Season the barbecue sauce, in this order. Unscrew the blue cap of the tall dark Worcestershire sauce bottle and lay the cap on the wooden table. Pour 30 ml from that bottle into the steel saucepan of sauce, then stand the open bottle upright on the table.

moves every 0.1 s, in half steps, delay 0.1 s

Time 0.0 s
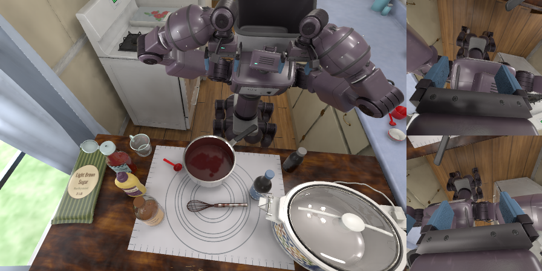C556 R515615404500600500401500512094e445611431 L589627411500600500401500511094e649623366

hold
E501490
E503466
E506437
E507420
E507424
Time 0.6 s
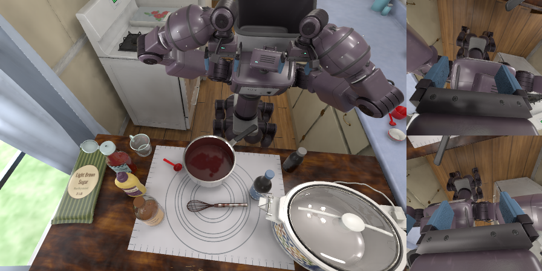C556 R515615404500600500401500512094e445611431 L589627411500600500401500511094e649623366

E505449
hold
hold
hold
hold
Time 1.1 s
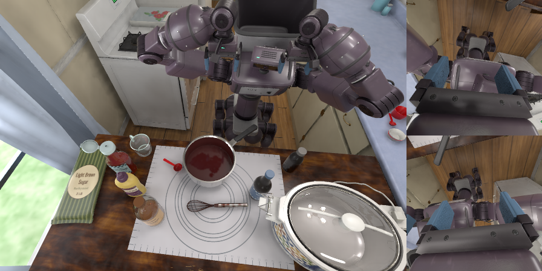C556 R515615404500600500401500512094e445611431 L589627411500600500401500511094e649623366

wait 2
R502502491500514500500 L495504489496500499500e510492505
R504502480500530500500 L487510477490500501500e520484513
R509504468500544500500e511502474 L478516463484498503500e526478517
R513504459500558500500e513508461 L473522452478498502500e525472522
R513508446500576500500e517506459 L466528435473498502500e524470524
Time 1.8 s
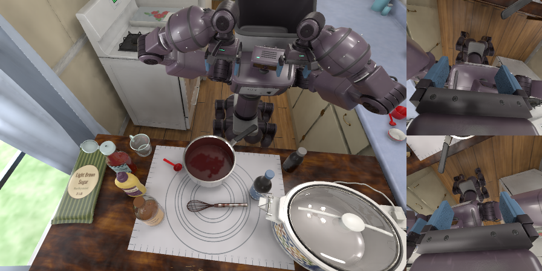C556 R516615400500600500405500531094e446611428 L586629407500600493401500511094e652620368

R515508439500590500500e522494470 L458532423468498503500e521468527
R517508437500596500500e523486479 L458532421466498504500e507472517
R519508436498596501500e527484479 L458532421464498505500e490496503
R518510434498596501500e527490473 L455532419464498505500e485498500
R518510434500596500500e528496467 L455534419466498504500e484492501
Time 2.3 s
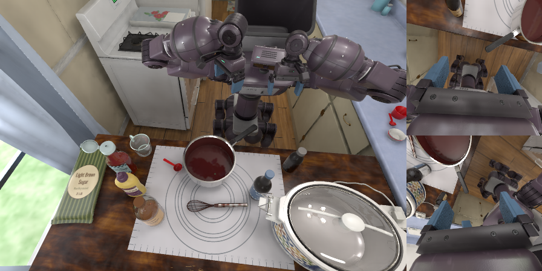C556 R520617384500600500458500591094e452609420 L576638387498594465400501509094e655614372

R518508434500596500500e529492471 L458530421465498502500e477498494
R517506437498596501500e531484478 L458530423463496503500e471510486
R517508437498596501500e532482482 L458534423464498505500e470516484
R518510434498596501500e536482481 L460538422466498504500
R518510434498596501500e538482480 L465542423466498504500
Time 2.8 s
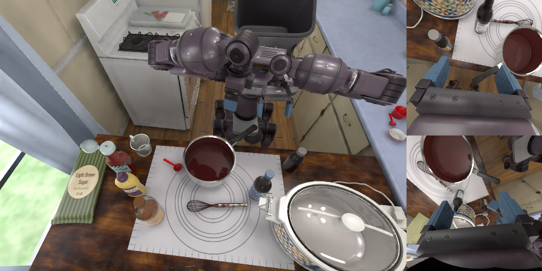C556 R525620367500600501546500589094e460606413 L564647366497578437400501506094e648615370

R518508434498596501500e541484477 L467548424466498504500
R517506439498596499500e540484480 L475552430463498503500
R519508436498596499500e545488474 L481558437465498502500
R519510436500596500500e540502467 L488560447472498504500
R520514435500596500500 L495558456480500502500
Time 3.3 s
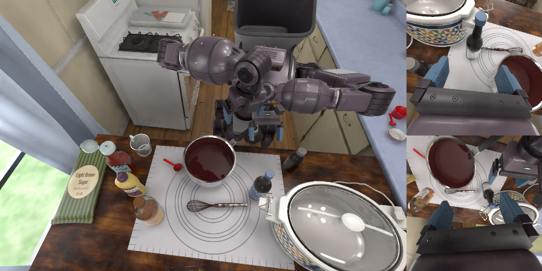C556 R530622349500600500598500518094e471602407 L557659346498554416400501503094e641622365

R524516439498596501500 L498548465488500502500
R527518444498596501500 L499540475
R532522447498596501500 L501530481
R535530448500596500500 L500524485
R538532453500596500500e554500480 L500512492
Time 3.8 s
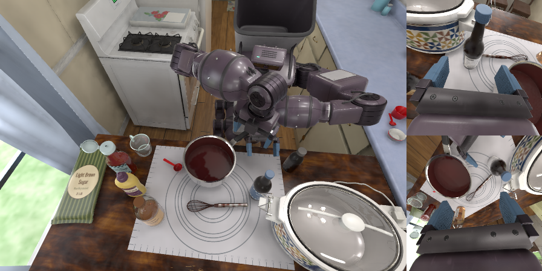C556 R536627332500600500574500433094e485602398 L556672337498546411400500503094e639630361

R541534461498596501500e556496483
R545536468498594501500
R544540472498594499500
R538540474499586498500
R533534478500576500500
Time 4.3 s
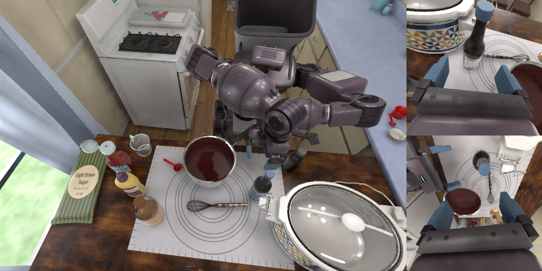C556 R548636322500600500494500400094e499603392 L556673337497546411400500503094e639631361

R530528483500562500500
R526522488498550501500
R518516490498538501500
R512512492500526500500
R507506496499514498500
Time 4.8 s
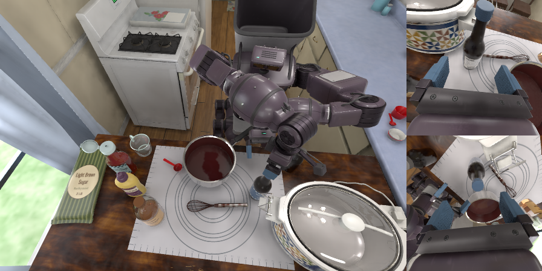C556 R555644317499600500442499419094e508605389 L556673337497546411400500503094e640631361

R502502499
R498498501500500500500
hold
hold
hold
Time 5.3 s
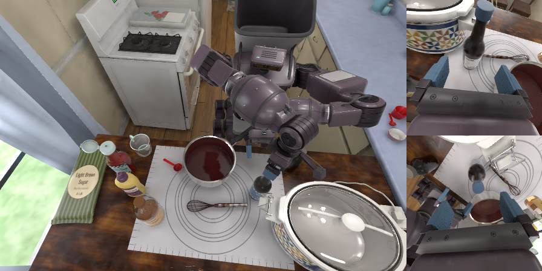C556 R556644317500600500437500422094e509605389 L556673337497546411400500503094e640631361

hold
Le497488505
Le493468512
Le489456518
Le486448523
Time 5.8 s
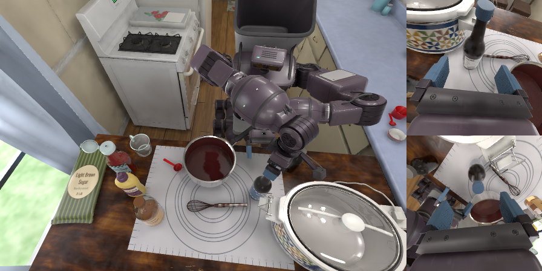C556 R556644317500600500437500422094e509605389 L556673336497545411400500503094e639628362

Le486452523
Le485460521
hold
hold
hold
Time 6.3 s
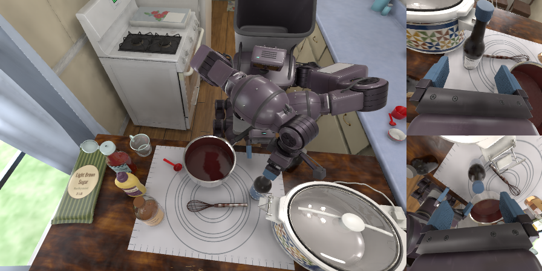C556 R556644317500600500437500422094e509605389 L556673336498545411400500503094e636617367

hold
hold
R499506498500500500460 L500508492
R498516494500498500460 L499520477
R495528489500496500460 L497534463
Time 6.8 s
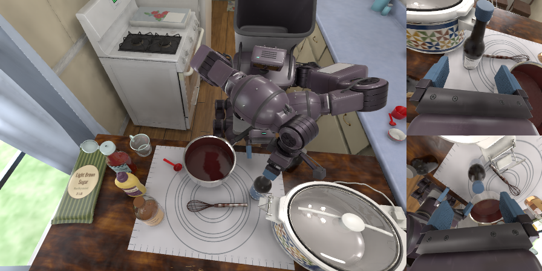C556 R556644317500600500437500422094e509605389 L556674336497546411400500503094e636618367

R495532489500496500500 L497540455
R495534491500496500469 L498542452
R498534494500496500500e499506496 L498540451498502501500e494528487
R499536496500496500500 L499540448e493524490
R499534498500496500500 L498536451e495526489
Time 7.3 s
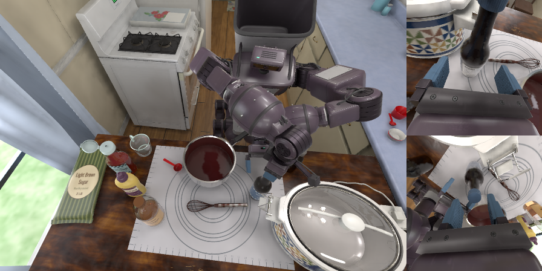C556 R555653314500600500440500420050e507608387 L556684324497545411400500503094e635625363

R499532498500496500500 L499530454
R499526498 L499522461500500500500
R500518500500498500500 L500514471
R501512502 L498508480
L501504489
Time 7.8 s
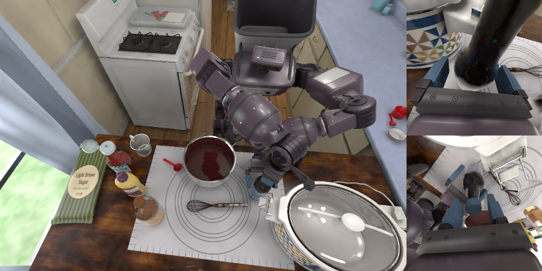C556 R555661314500600500442500418050e506610386 L555692312497545411400500503094e634631360

L501504496
hold
L500500500500500500460
R500500500 L501500502500500500460
L500500500500500500460
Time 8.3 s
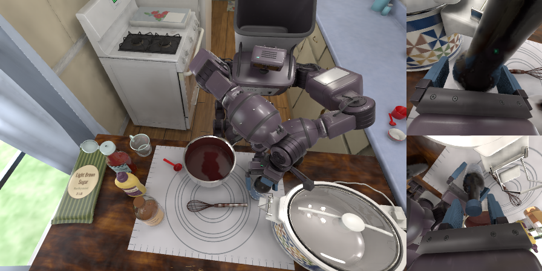C556 R555662314500600500443500418050e506610385 L555692311497545411400500503094e633632360

L500500500500500500460
L500500500500500500460
L500500500500500500490
L500500500500500500490
L500500500500500500490
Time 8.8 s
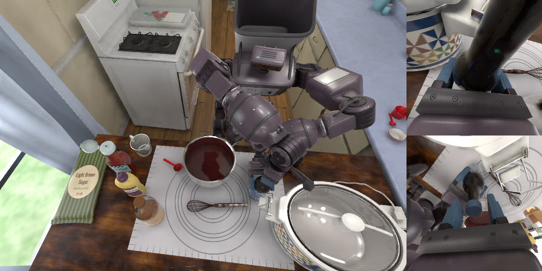C556 R555662314500600500443500418050e506610385 L555692311497545411400500503067e633632360

R500500500500500500460
R500500500500500500460
R500500500500500500460
hold
R500500500500500500460
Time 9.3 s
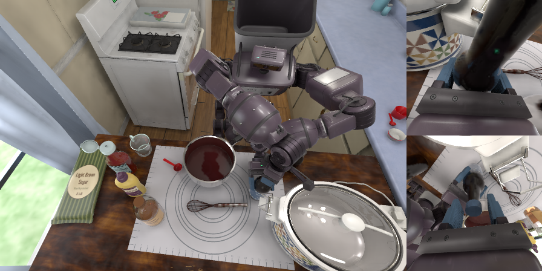C556 R555662314500600500443500418046e506610385 L555692311497545411400500503067e633632360

R500500500500500500468
hold
hold
hold
hold
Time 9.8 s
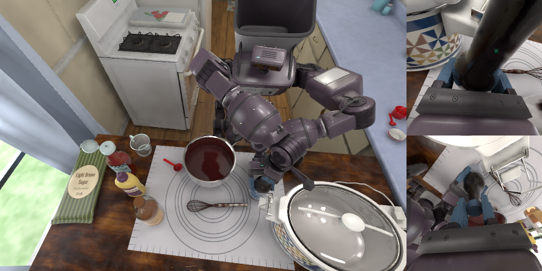C556 R555662314500600500443500418029e506610385 L555692311497545411400500503067e633632360

hold
hold
R499500498500478500500
R500500500500452500500
R500500500500424500500
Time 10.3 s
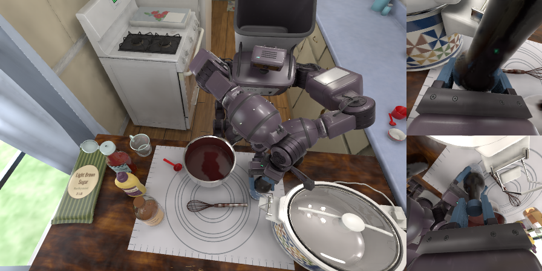C556 R555662314500600500447500415029e506610385 L556692311498545411400500502067e633632360

R500500500500402500500
R499500498500392500500
R498500499500394500500
R498500499498396501500
R499500498498396501500
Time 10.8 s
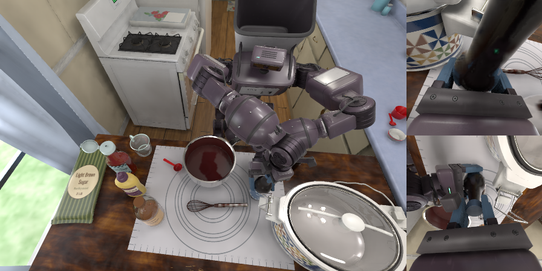C556 R555661314501600501529500404029e502615383 L555692311497546411400500503067e633632360

R499500496499396502500e498512492
R499500496498396501500
R499500496498396501500
R499500496498396501500
R501500496498394501500
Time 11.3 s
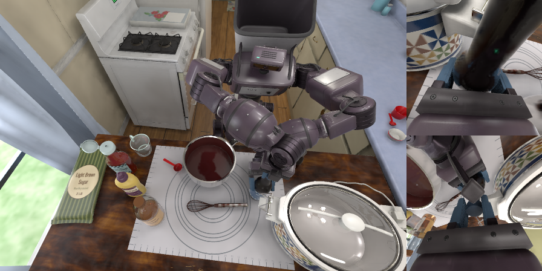C556 R555661315500600501596500471029e500620381 L555692311497546411400499503067e634632360

R501502496496394501500
R501500496496396499500e494510495
R501502496498396499500
R501500496498396499500
R503500497498396499500
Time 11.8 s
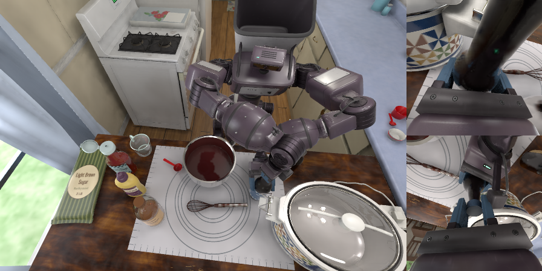C556 R554661315500600502577499564029e499624379 L556692311497546411400499503067e634632360

R503500497498396499500
R503500497498396499500e496508499
R503500497497396497500
R504500499497394497500
R504500499498394499500
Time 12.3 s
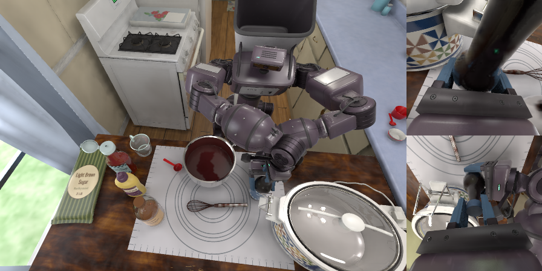C556 R554661314499600501491499600029e498627377 L556692311497545411400499503067e634632360

R504500499499396498500
R504500499499396498500
R504500499499396498500e498506499
R504500501499394498500
R504500501499398498500 L498500501
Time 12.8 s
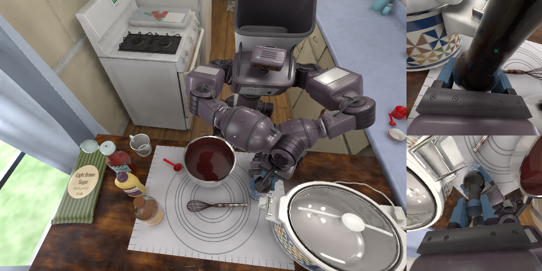C556 R554661314499600500412499547029e497631376 L556692311497545411400500503067e634632360

R502500499500418500500
R502500499500442500500
R502496501500468500500
R501490502
R501482502
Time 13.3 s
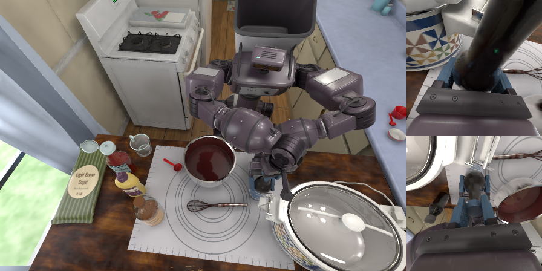C556 R555660314500600500401500483029e497633375 L555692311497545411400500503067e634632360

R500476500
R500470500
R500468500
R500472500
R500480500
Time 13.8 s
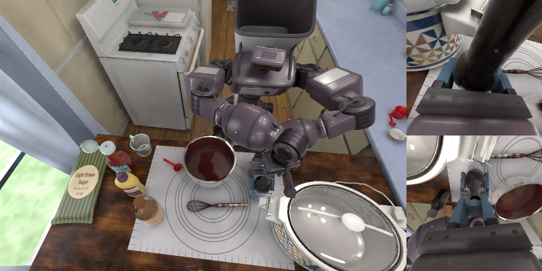C556 R555653314500600500401500483029e499630376 L555692311497545411400500503067e633632360

R500490500
hold
hold
hold
R484502509500502500500
